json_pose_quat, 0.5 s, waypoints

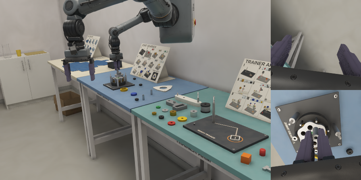R 529 -389 130, 0 0 -100, -73 -68 0, 13. L 350 600 323, 0 0 -100, 99 13 0, 94. Base. Camera -178 1623 601, 26 -92 -30, -97 -25 -7
{"right": {"position": [0.529, -0.389, 0.130], "rotation": [0.001, -0.917, 0.400, 0.001], "gripper": 0.013}, "left": {"position": [0.350, 0.600, 0.323], "rotation": [0.001, -0.658, -0.753, -0.001], "gripper": 0.094}, "base": [0.000, 0.000, 0.000]}

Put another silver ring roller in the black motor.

{"right": {"position": [0.536, -0.401, 0.113], "rotation": [-0.001, -0.916, 0.400, 0.000], "gripper": 0.000}, "left": {"position": [0.349, 0.599, 0.322]}}
